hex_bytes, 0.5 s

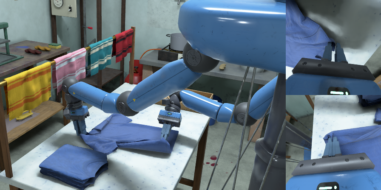R 122 694 1165, -27 62 -74, -93 3 36, 3. L -245 733 1255, 19 98 -8, -90 21 37, 15. Base. Camera 759, 2 39 92, 100 -5 0

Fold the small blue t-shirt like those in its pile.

800800800800800800FF17FD7FB7D2800800800ADB800800800
